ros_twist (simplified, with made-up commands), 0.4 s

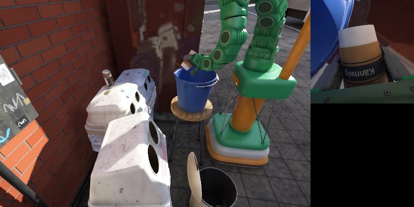R 500 91 927, 53 -80 -27, 68 21 70, 71. Camera 558 1075 1305, 14 -79 -59, -99 -15 -3

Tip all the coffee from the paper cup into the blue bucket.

twist: {linear: {x: -0.001, y: 0.002, z: -0.001}, angular: {x: 0.19, y: -0.67, z: -0.15}}
gripper: {position: 0.070}
